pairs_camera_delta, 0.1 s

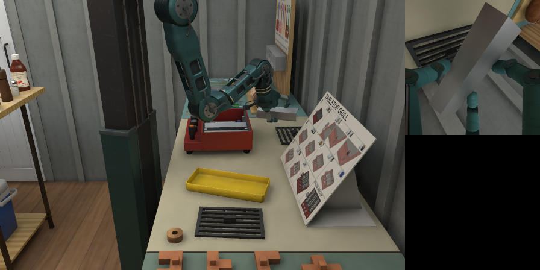R 312 -106 1479, 52 32 79, 25 -94 22, 64, tips 0 -44 152, 35 20 152, -31 18 152. Base. Camera 627, -3 -92 -39

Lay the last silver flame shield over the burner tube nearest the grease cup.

position x=-6 y=-12 z=+12 rotation rx=+7.2 ry=+9.2 rz=+8.7 grip=-15 thumb thumb_x=+0 thumb_y=+16 thumb_z=-3 index index_x=+0 index_y=-8 index_z=-1 middle middle_x=+8 middle_y=-13 middle_z=-3 | base forward=+0 left=+0 turn_left=+0.0
